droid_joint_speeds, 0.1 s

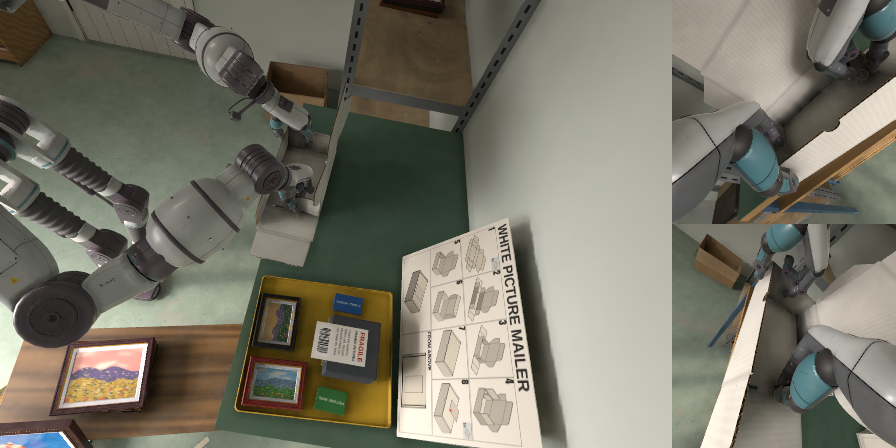R joints 69 30 -53 99 50 -68 -19, 746 -23 872, 22 -15 -96, 41 91 -5, 0, tips 20 39 153, 27 57 151, 8 58 77. L joints 57 38 -43 118 15 -92 40, 690 182 903, 8 23 -97, -100 5 -7, 33, tips 22 -21 153, 22 -95 154, 8 -54 93. Torso joints 480. Base. Camera 819 -556 1692, 4 51 -86, 98 14 12

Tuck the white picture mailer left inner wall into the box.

[0.00, 0.00, 0.00, 0.01, 0.00, 0.00, 0.00, 1.00, 0.000, 0.000, 0.000, 0.000, 0.000, 0.000, 0.000, 0.000, 0.000, -0.05, 0.14, 0.13, 0.06, 0.29, 0.29, 0.14, 0.74, 0.000, 0.000, 0.000, 0.000, 0.000, 0.000, 0.000, 0.000, 0.000, 0.001, 0.000, 0.000, 0.00]
